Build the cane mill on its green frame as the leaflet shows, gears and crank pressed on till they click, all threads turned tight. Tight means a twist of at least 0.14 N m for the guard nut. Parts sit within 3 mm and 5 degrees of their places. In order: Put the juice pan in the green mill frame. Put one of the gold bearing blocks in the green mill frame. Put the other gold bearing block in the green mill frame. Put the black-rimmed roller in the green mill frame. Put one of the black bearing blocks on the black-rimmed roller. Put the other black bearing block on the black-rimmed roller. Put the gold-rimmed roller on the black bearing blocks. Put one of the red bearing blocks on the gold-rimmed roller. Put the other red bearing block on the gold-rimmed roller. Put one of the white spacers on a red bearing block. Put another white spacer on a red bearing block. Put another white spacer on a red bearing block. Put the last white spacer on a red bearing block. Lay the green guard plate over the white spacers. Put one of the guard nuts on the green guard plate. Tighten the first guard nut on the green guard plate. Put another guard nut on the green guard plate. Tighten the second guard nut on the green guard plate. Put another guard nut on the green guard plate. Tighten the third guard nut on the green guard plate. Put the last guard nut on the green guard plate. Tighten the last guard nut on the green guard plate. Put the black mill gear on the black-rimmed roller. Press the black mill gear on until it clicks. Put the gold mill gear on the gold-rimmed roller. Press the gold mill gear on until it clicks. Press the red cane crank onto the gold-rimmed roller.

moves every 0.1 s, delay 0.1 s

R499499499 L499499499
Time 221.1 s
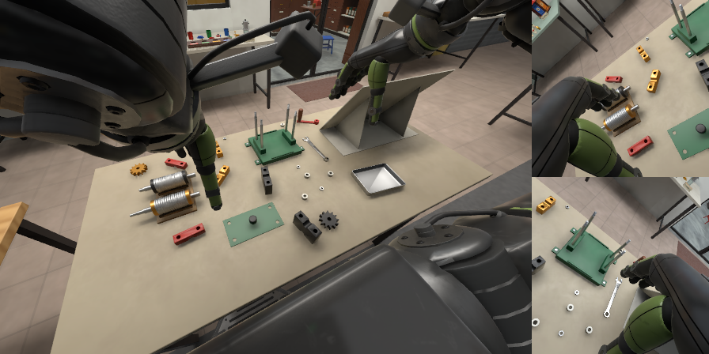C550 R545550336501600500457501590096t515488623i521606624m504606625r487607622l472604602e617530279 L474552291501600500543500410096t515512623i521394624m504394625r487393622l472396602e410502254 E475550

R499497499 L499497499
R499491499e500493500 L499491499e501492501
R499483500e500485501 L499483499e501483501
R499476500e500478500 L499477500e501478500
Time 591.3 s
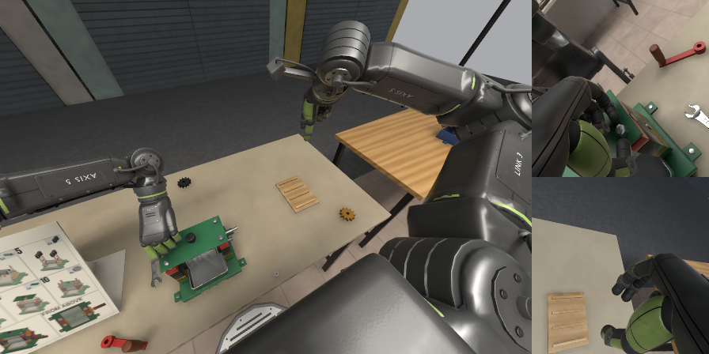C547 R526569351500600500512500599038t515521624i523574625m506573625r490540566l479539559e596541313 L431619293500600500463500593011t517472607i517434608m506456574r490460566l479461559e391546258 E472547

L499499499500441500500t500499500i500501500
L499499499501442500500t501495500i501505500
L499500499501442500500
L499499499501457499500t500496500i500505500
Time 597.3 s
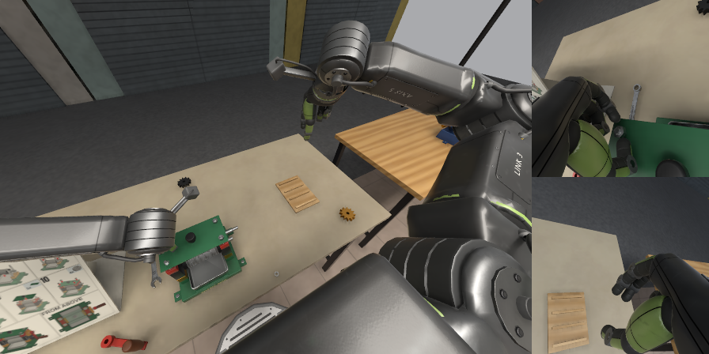C547 R526569351500600500512500599038t515521624i523574625m506573625r490540566l479539559e596541314 L430619293501600500595500469011t517472606i517434608m506457574r490459565l479461560e390543256 E472547

L501499498499442500500e526489519
L501499499499443500500
L500499499500444500500
L500500499500443500500e499511502
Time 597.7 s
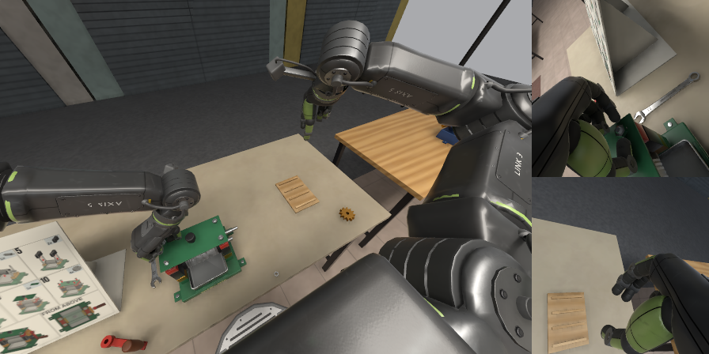C547 R526569351500600500512500599038t515521624i523574625m506573625r490540566l479539559e596541314 L430619292500600500585500553011t517472606i517434608m506457574r490459565l479461560e400539265 E472547

L501500499500444500500
L501499500500444500500
L500499500500444500500
L500499500500444500500
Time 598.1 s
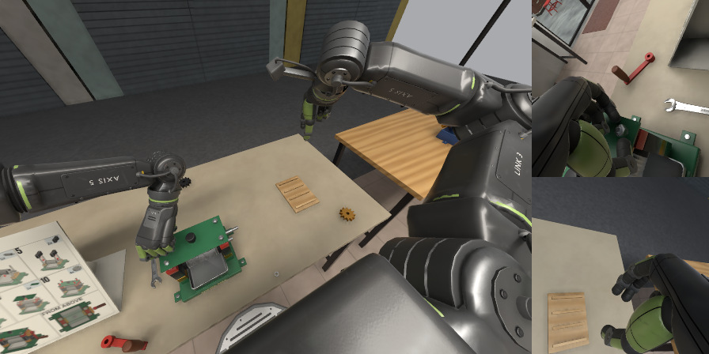C547 R526569351500600500512500599038t515521624i523574625m506573625r490540566l479539559e596541313 L431619293500600500515500599011t517472606i517434608m506457574r490459565l479461560e397544263 E472547

L500499499501444500500
L499499499501443500500
L498499500500443500500t500498500i500503500
L498499500500444500500t500495500i501505500
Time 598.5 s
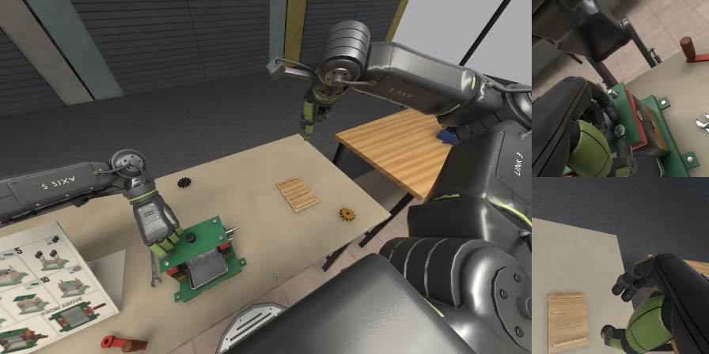C547 R526569351500600500512500599038t515521624i523574625m506573625r490540566l479539559e596541313 L431620293500600500435500576011t517472606i517434608m506457574r490459565l479461560e387546253 E472547

L499499499501445500500i501505500
L500499499501460500500i501505500
L500500498501481499500i500505500
L500500499501494500500i500505500
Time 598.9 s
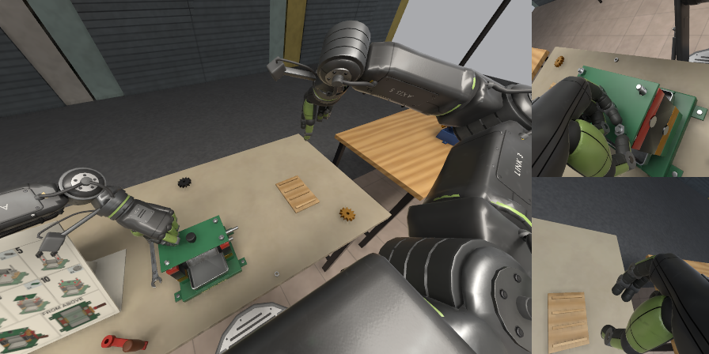C547 R527569351500600500512500599038t515521624i523574625m506573625r490540566l479539559e597541314 L430620294500600500401500510003t518467606i518440608m506457574r490459565l479461560e377545238 E472547

L500500499500498500500t500502499i500501499
L500500499500500500500t501498498i501504497m500500499r500500499l500500499
L500500498500503500500t501493497i502507496m500500497r500500497l500500497
L500499498500520500500t501492497i502508496l501500497
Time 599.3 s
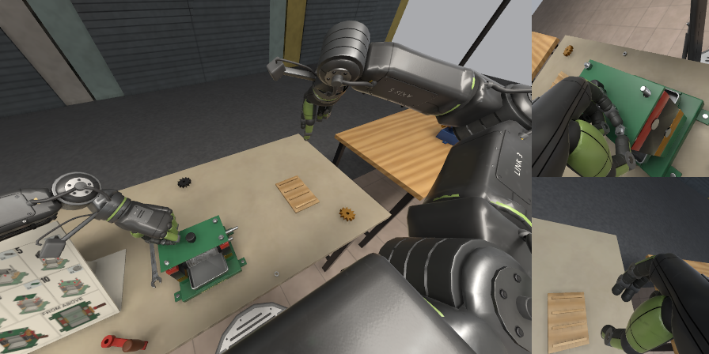C547 R526569351500600500512500599038t515521624i523574625m506573625r490540566l479539559e596541314 L430620294500600500400500504003t518468606i518442608m506457573r490459565l479461559e376545236 E472547

L500499498500542500500t500492497i501509496m500500497r500500497
L501500498500553500500t501492496i501510495m500500497r500500497l501499497
L501500498500557500500m500500497
L500499497500557500500t501492496m500500497r500500497l500500498
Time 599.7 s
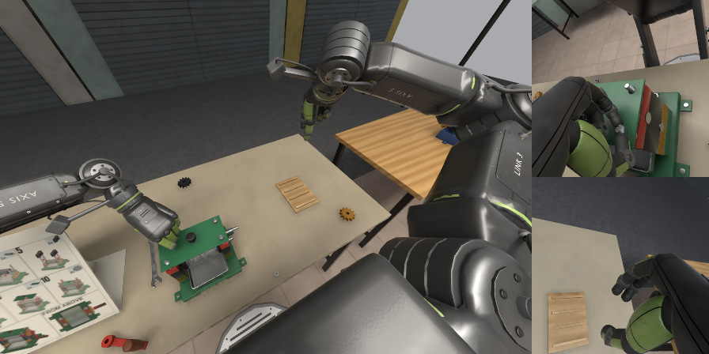C547 R526569351500600500512500599038t515521624i523574625m506573625r490540566l479539559e597541314 L431620294500600500415500553001t518466606i518443608m506457569r490459561l479461556e382548247 E472547

L500499497501556500500m500500497r500499497l500500498e528496531
L499499497501557500500
L499499497500557500500m500500497r500499498l500499498
L498499498500556500500
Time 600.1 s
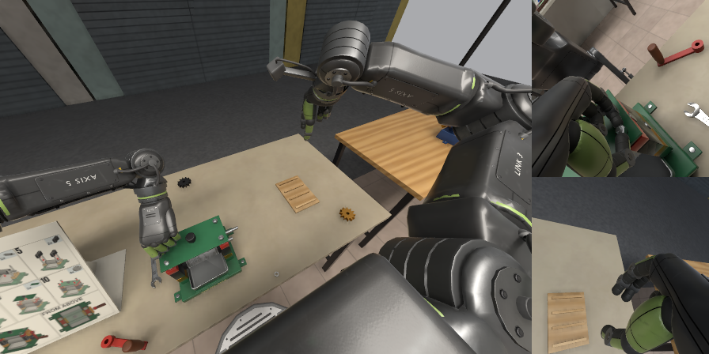C547 R526569351500600500512500599038t515521624i523574625m506573625r490540566l479539559e596541313 L431620293501600500486500599001t518466606i519443608m506457566r490459558l479460553e393547260 E472547

L498499498500557500500e516487511
L498499499500556500500t500492496m500499499r499499499l500499499
L498499499500556500500
L498499499501556500500
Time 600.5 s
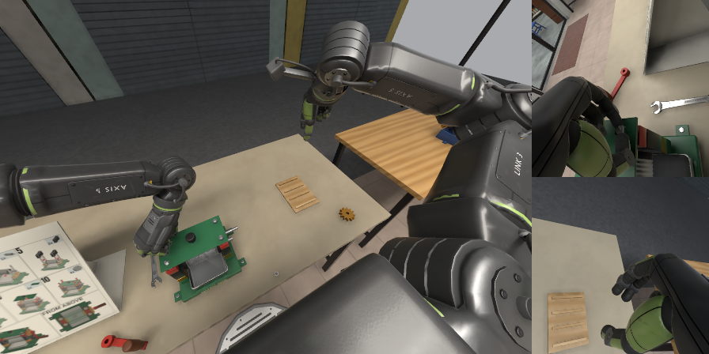C547 R526569351500600500512500599038t515521624i523574625m506573625r490540566l479539559e596541314 L430620292500600499566501575001t518466606i519443608m506457563r490458557l479459552e400543265 E472547

L498500500500557499500
L498500500500556499500
L498500500500556499500e485483481
L498500500500557499500
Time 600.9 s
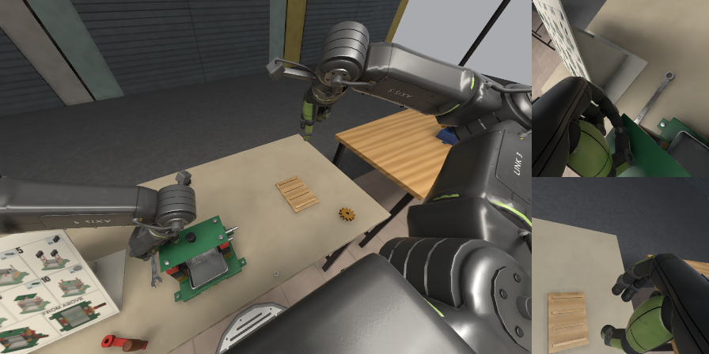C547 R526569351500600500512500599038t515521624i523574625m506573625r490540566l479539559e596541314 L429620293500600500600500499001t518466606i519443608m506456563r490458556l478459551e397537262 E472547

L499500500500557499500
L500500500499556499500
L500500500499555500500e466503453
L501500500500555500500
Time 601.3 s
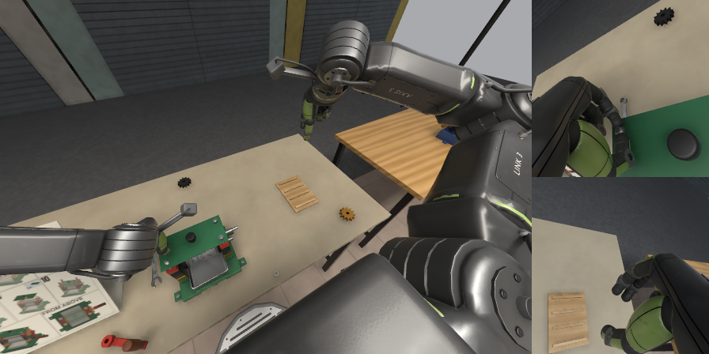C547 R526569351500600500512500599038t515521624i523574625m506573625r490540566l479539559e596541314 L429620293500600500565500424001t518466606i518443608m506456563r490458556l478459551e387531248 E472547

L501500500500556499500
L502499500499547499500
L502499499500532500500
L502500499500522500500e506483499
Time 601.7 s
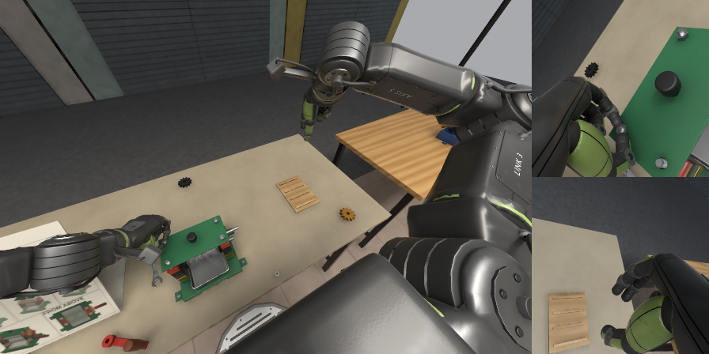C547 R527569351500600500512500599038t515521624i523574625m506573625r490540566l479539559e597541314 L429620294500600500492500400001t519466606i518443608m506456563r490458556l478459551e378530229 E472547

L502500498499520500500
L502500498499520500500e508486505
L502500498499518500500t500493496i502509495m500499500e502497501
L501500498500513500500t500497499i501504498e500501501
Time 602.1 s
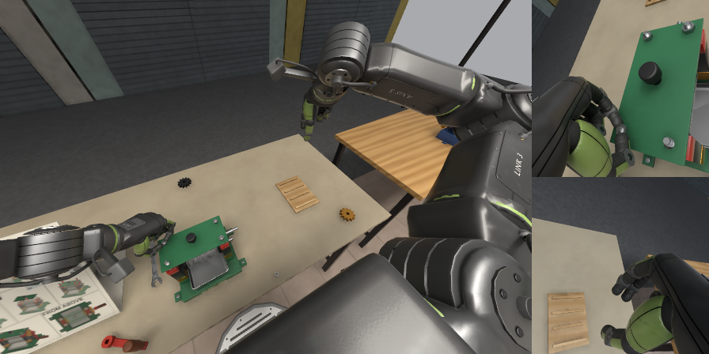C547 R527569351500600500512500599038t515521624i523574625m506573625r490540566l479539559e597541313 L429620294500600501460500408001t518466606i518443608m506456563r490458556l478459551e380523228 E472547

L501500498500506500500t500501500i500499500m500501500e500501502
Lt500503500i499497500m500501500
L501500498499500500500t500505500i499495499
Lt500507500i499492499m500500504r500501502l500500502
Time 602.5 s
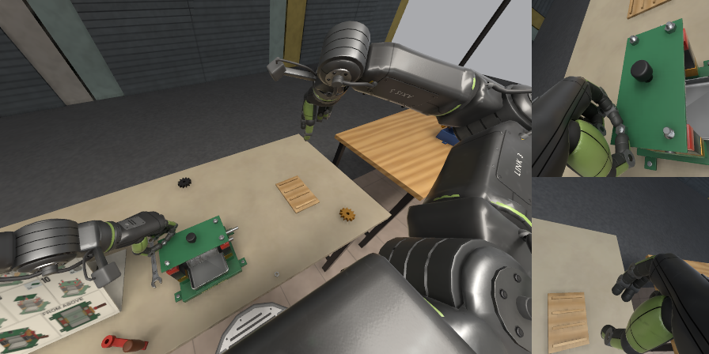C547 R527569351500600500512500599038t515521624i523574625m506573625r490540566l479539559e597541313 L429620294500600501449501414003t518467606i518441608m506456563r490458556l478459551e380524228 E472547

Lt500503500i499493499m500500506r500502506l500501503
Li500497500m500500508l501502506
Lm500500506
Li500501500m500500505r500500502l500500503
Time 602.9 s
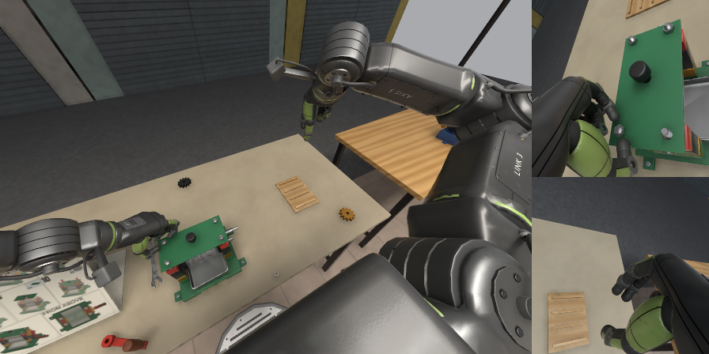C547 R526569351500600500512500599038t515521624i523574625m506573625r490540566l479539559e596541314 L429620294500600500449500414012t518472606i517433607m506456569r490460561l478460555e380523229 E472547

L499500500r500500502l500500502e499503500
Li500501500r500500502l500500502
Lr500500502
Lr500500502
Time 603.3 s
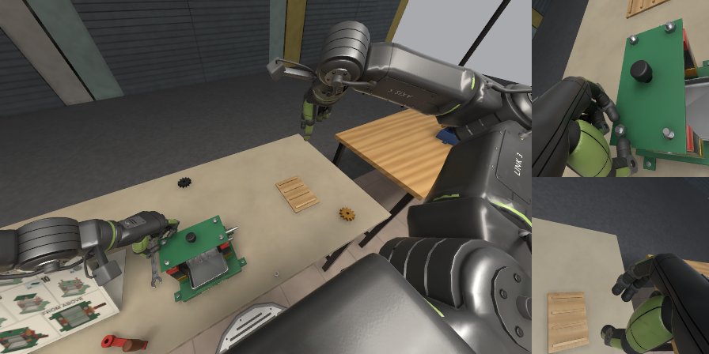C547 R526569351500600500512500599038t515521624i523574625m506573625r490540566l479539559e596541314 L429620294500600500449500414011t518472606i518434607m506456574r490460564l478461558e380524228 E472547

Li500500501
L501499498500495500500
L501499497500481500500
L500499497500469500500
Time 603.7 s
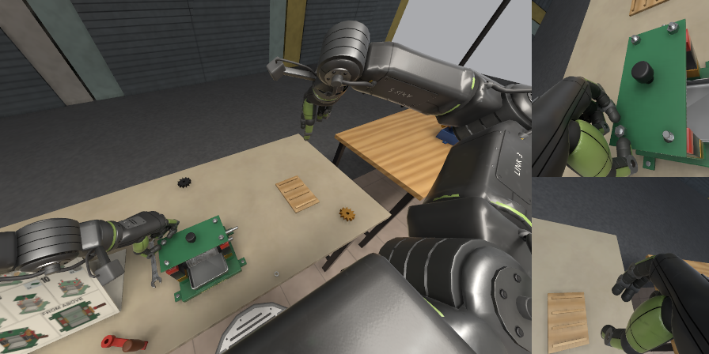C547 R526569351500600500512500599038t515521624i523574625m506573625r490540566l479539559e596541314 L429620294500600500455500411010t518471606i518435608m506456574r490460566l478460559e378525227 E472547

L498498498500462500500e492529502
L499498499500455500500i499499501
L501499500501449501500e511513538
L501500499501445501500i500500499
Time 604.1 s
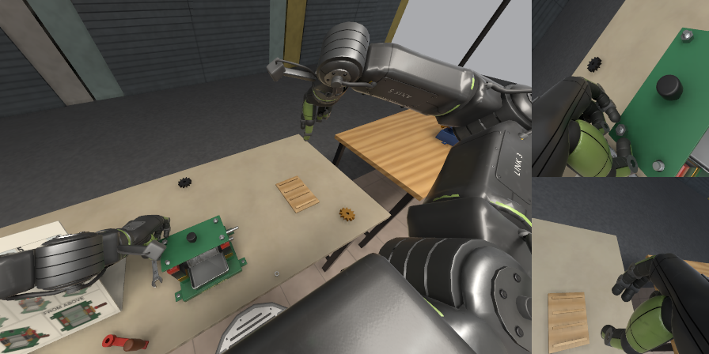C547 R526569351500600500512500599038t515521624i523574625m506573625r490540566l479539559e597541314 L429620294500600499515499401011t518471606i517434608m506456574r490460566l478460559e374540228 E472547

L501499498500443501500i500500499
L501499498499443500500e531509552
L501500497499443500500e534507547
L501500497499443501500e537492541
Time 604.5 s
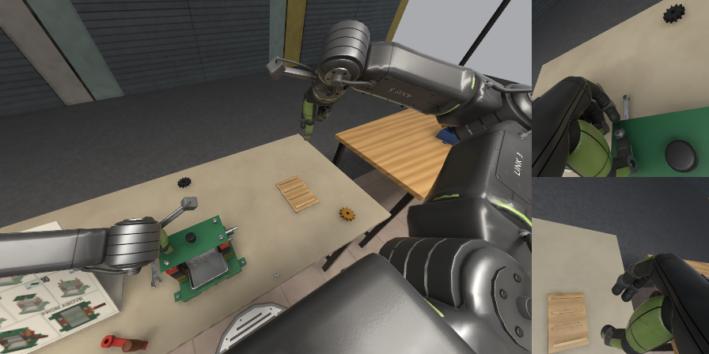C547 R526569351500600500512500599038t515521624i523574625m506573625r490540566l479539559e596541314 L429619293501600500585499447011t518471606i517434608m506456574r490460566l478460559e384544248 E472547

L501500497499443501500e538480534
L501499497499442501500e535478526
L501499498499442500500e523491517
L501499499500442500500
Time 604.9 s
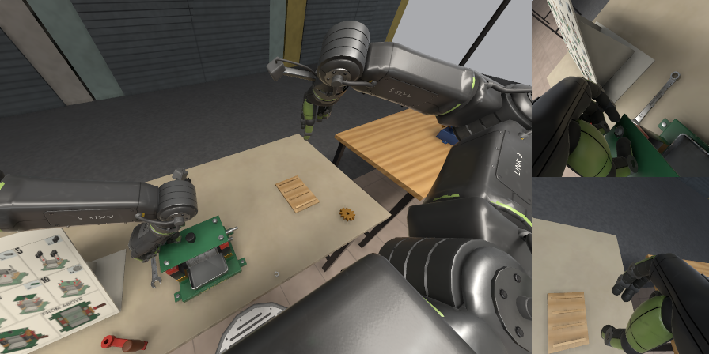C547 R526569351500600500512500599038t515521624i523574625m506573625r490540566l479539559e596541313 L430620292500600500595500530011t518471606i517434608m506456574r490460566l478460559e398538263 E472547

L501499499500443500500
L500499499500443500500
L500499500500444500500
L501500500500444500500e487510491
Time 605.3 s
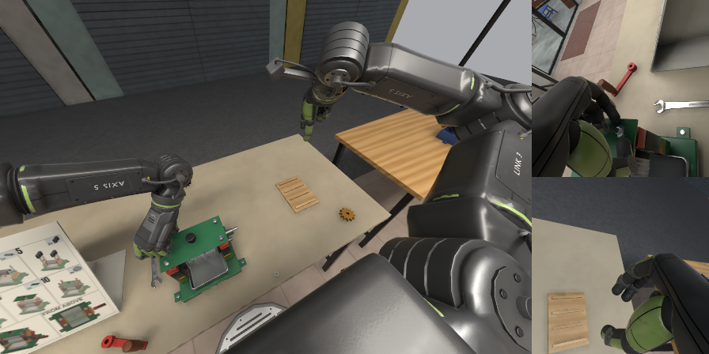C547 R526569351500600500512500599038t515521624i523574625m506573625r490540566l479539559e596541313 L430620292500600500538500592011t518471606i517434608m506456574r490460566l478460559e399543265 E472547

L501500500501443500500
L500499500501443500500
L499498500500443499500
L498499499500444499500
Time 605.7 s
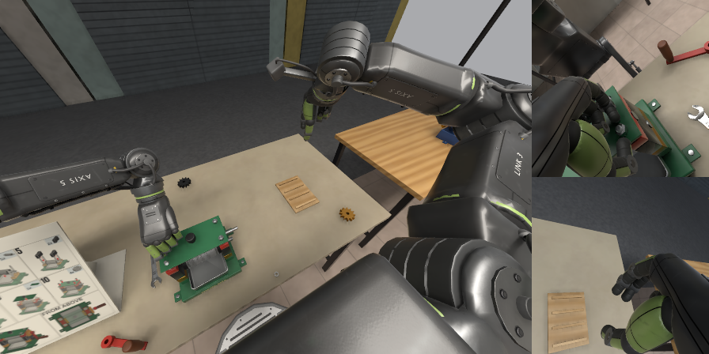C547 R526569351500600500512500599038t515521624i523574625m506573625r490540566l479539559e596541313 L431620293500600500454500589011t518471606i517434608m506456574r490460566l478460559e391546258 E472547

L498500499500444500500t500496500i501505500
L499499499500443500500
L499499499501447500500i501505500
L499499499501467500500t499498500i500505500
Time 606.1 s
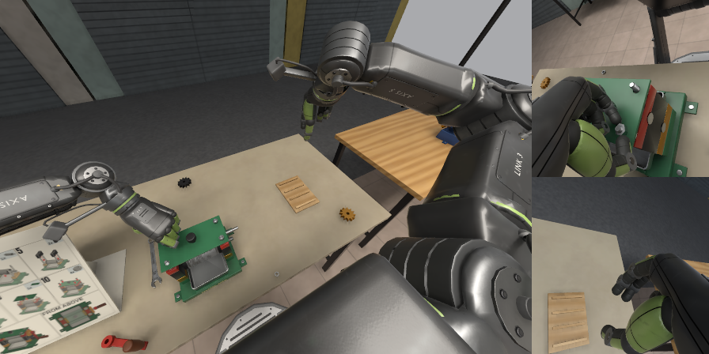C547 R527569351500600500512500599038t515521624i523574625m506573625r490540566l479539559e597541313 L430620294500600499403500524006t518468606i518438608m506456574r490460566l478460559e380547243 E472547

L500500498501487500500i500505500
L501500499500497500500t500498501i500499500
L500500500500498500500t500500501i500501500
L500500499500500500500t501498498i501504498m500500499r500500499
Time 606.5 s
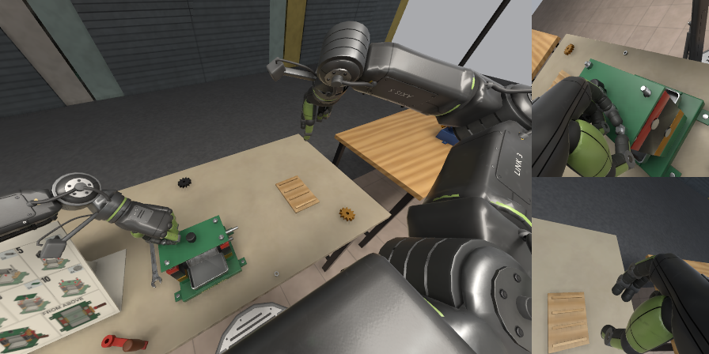C547 R526569351500600500512500599038t515521624i523574625m506573625r490540566l479539559e596541314 L430620294500600500400500502003t517467607i518441608m506456574r490460566l478460559e376546236 E472547

L500499498501507500500t500494496i501508496m500500497r500500497l501500498
L500500498501527500500t501492495i502509495
L500500498500546500500t501493497m500500497r500500497l501500497
L501500497500555500500t501492497i502510495m500500497r500500497
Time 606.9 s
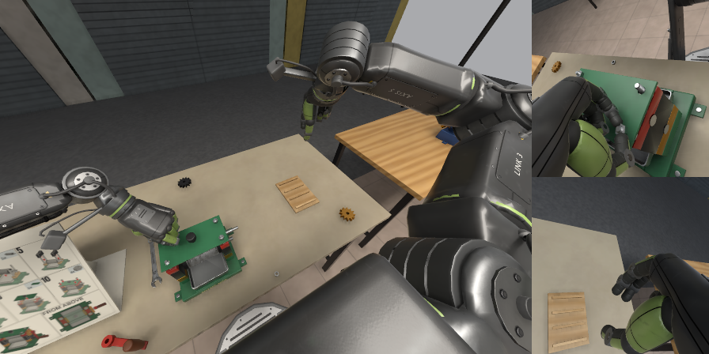C547 R526569351500600500512500599038t515521624i523574625m506573625r490540566l479539559e597541314 L430620294500600501404500529001t518466605i519442608m506456571r490460563l479460557e378547239 E472547

L500500497500557500500m500500497l501500498e528500539
L499500497500558500500m500500497r500500497l500500498
L499500497500557501500m500500497l500500498
L498500497500556501500
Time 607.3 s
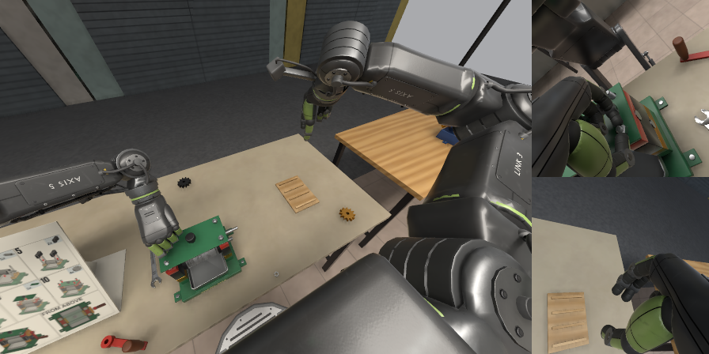C547 R526569351500600500512500599038t515521624i523574625m506573625r490540566l479539559e596541313 L431620293501600500459500591001t518465606i519442608m506456567r490460560l479460555e389548256 E472547

L498500497500557500500m500500497r500499497l500499498
L497500498500558500500e518491514
L497500498500558500500
L497500499501557500500m500499498r500499499l500499499
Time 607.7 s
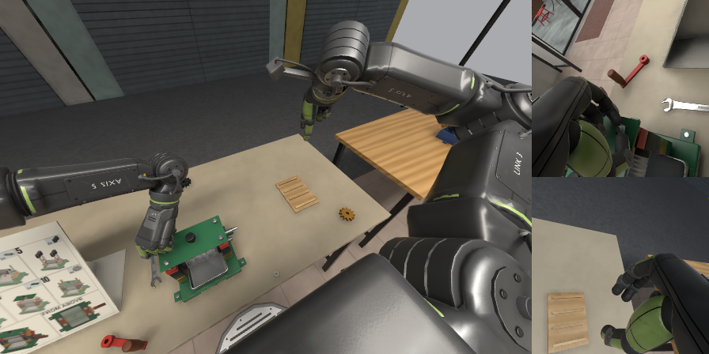C547 R526569351500600500512500599038t515521624i523574625m506573625r490540566l479539559e596541314 L430620292500600499543501590001t518466606i519442608m506456564r490459557l478459552e397546264 E472547

L497500500500557500500e504485500
L497500500500557500500
L497500500500557499500r500498499
L497500501500557499500
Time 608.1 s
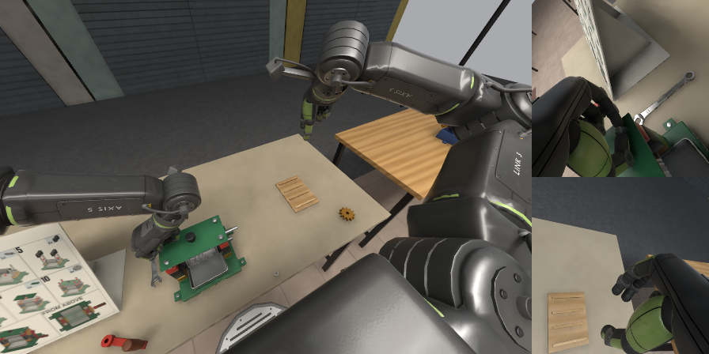C547 R526569351500600500512500599038t515521624i523574625m506573625r490540566l479539559e596541314 L430620292499600499597501526002t517466606i519442608m506455562r490458557l478459552e399540265 E472547

L498500501500557499500e482482479
L498500501500557499500
L499500501500556499500
L500500500500556498500e467498456
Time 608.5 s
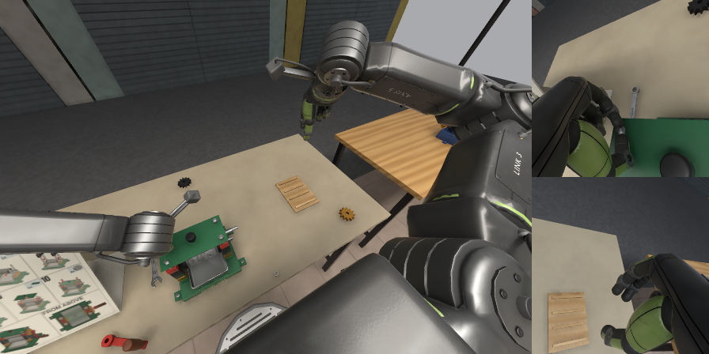C547 R526569352500600500512500599038t515521624i523574625m506573625r490540566l479539559e596541314 L429620293499600499582501443002t517466606i519443608m506455562r490457556l478458551e392533256 E472547

L500500500500556498500
L501500500500556499500
L501500500500555499500
L501500500501542499500
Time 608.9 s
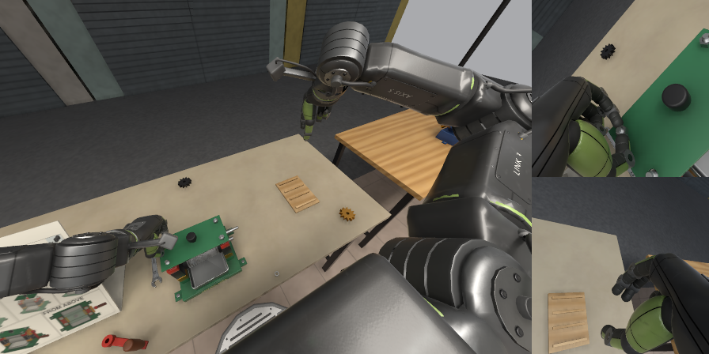C547 R526569352500600500512500599038t515521624i523574625m506573625r490540566l479539559e597541314 L429620294499600499512500401002t518466606i519443608m506455562r490457556l478458551e380531236 E472547

L501500499501528499500
L501500498500521499500
L501500498499519499500
L501500498499519499500e507488504
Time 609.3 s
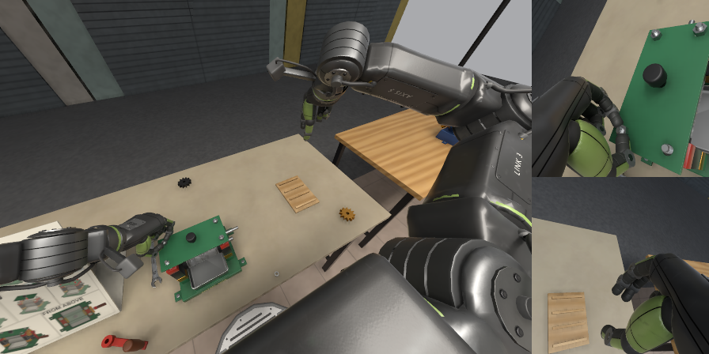C547 R526569351500600500512500599038t515521624i523574625m506573625r490540566l479539559e597541314 L429620294499600500469500405002t518466606i519443608m506455562r490457556l478458551e378526228 E472547

L501500498500518500500t500493497i501507496e502498501
L500500498501512500500t500498499i500502499e499501499
L500500498500506500500t500501500i500499500e499502500
Lt500504500i500497500
